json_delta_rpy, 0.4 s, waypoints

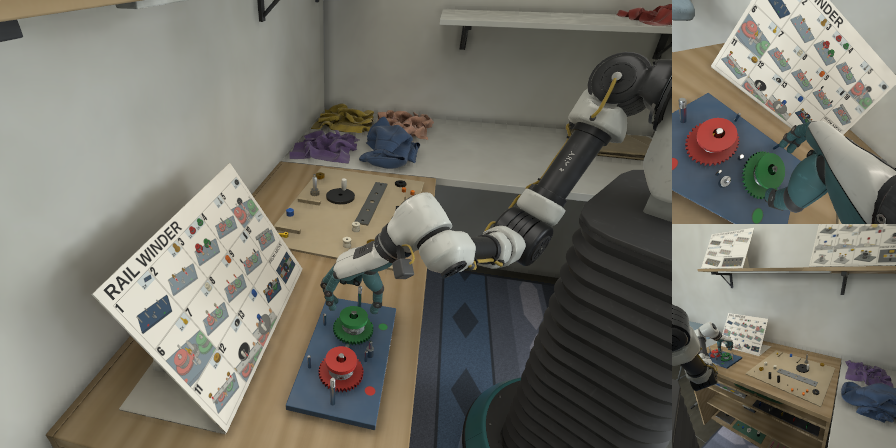R 534 -362 83, -1 0 -100, 58 -82 0, 62, tips 15 8 124, 24 85 125, 6 85 126, -10 41 65, -22 40 59. Base. Camera 958 50 642, -57 -62 -54, -74 67 0

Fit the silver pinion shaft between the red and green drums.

{"arm": {"position": {"x": 0.0, "y": 0.4, "z": 22.9}, "rotation": {"roll": 0.1, "pitch": 0.2, "yaw": -0.6}, "grip": 0.48, "thumb": {"thumb_x": 0.1, "thumb_y": 7.8, "thumb_z": 0.0}, "index": {"index_x": 0.0, "index_y": -8.6, "index_z": 0.0}, "middle": {"middle_x": 0.0, "middle_y": -8.6, "middle_z": 0.0}, "ring": {"ring_x": 0.0, "ring_y": 0.1, "ring_z": 0.1}, "little": {"little_x": 0.5, "little_y": -0.4, "little_z": 0.7}}, "base": {"forward": 0.0, "left": 0.3, "turn_left": 0.0}}
